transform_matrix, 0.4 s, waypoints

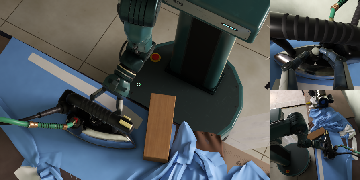R 482 -107 849, 89 -9 -46, 0 -98 19, 29, tips 0 -23 122, 10 18 122, -10 25 123. Camera 860 206 2045, -38 -20 -90, -49 87 2
matrix: 0.464 -0.001 0.886 0.482 0.172 -0.981 -0.091 -0.107 0.869 0.194 -0.455 0.849; gripper: 0.029; thumb: 0.000 -0.023 0.122; index: 0.010 0.018 0.122; middle: -0.010 0.025 0.123

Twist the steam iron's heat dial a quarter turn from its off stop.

matrix: 0.417 0.218 0.882 0.481 0.265 -0.958 0.112 -0.111 0.869 0.188 -0.457 0.849; gripper: 0.013; thumb: 0.000 -0.013 0.120; index: 0.010 0.014 0.122; middle: -0.010 0.014 0.121
